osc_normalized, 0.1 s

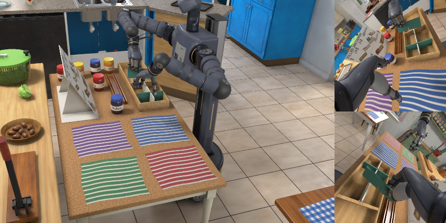R 378 -13 164, 1 3 -100, 18 98 3, 0, tips 16 37 124, 21 54 126, 4 51 125, -12 48 122, -28 49 110. L 450 320 213, 0 0 -100, -35 94 0, 96, tips 15 12 123, 21 -106 124, 4 -106 125, -13 -107 122, -28 -104 102. Base. Camera 1034 1752 1035, -37 -77 -52, -91 41 5

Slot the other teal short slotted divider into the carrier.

[-0.036, 0.056, -0.007, 0.000, 0.001, 0.081, 0.99, 0.000, 0.000, 0.000, 0.000, 0.000, 0.000, 0.000, 0.000, 0.000, 0.000, 0.000, 0.000, 0.000, 0.000, 0.000, 0.000, 0.000, 0.000, 0.000, 0.000, 0.000, -1.00, 0.000, 0.000, 0.000, 0.000, 0.000, 0.000, 0.000, 0.000, 0.000, 0.000, 0.000, 0.000, 0.000, 0.000, 0.000, 0.000, 0.000, 0.000]
